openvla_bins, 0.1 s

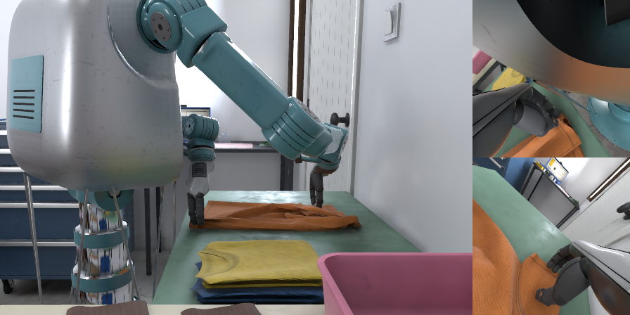R 231 130 1137, -1 99 15, 6 -15 99, 46, tips 15 16 125, 22 77 126, 4 77 126. L -95 147 962, -1 94 35, -7 -35 93, 0, tips 13 -44 122, 21 -55 124, 5 -54 125. Base. Camera 1097, 1 -99 -15

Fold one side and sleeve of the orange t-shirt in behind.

128 129 128 128 128 128 122 128 128 128 128 128 128 128 128 128 128 128 128 128 128 128 0 128 128 128 128 128 128 128 128 128 128 128 128
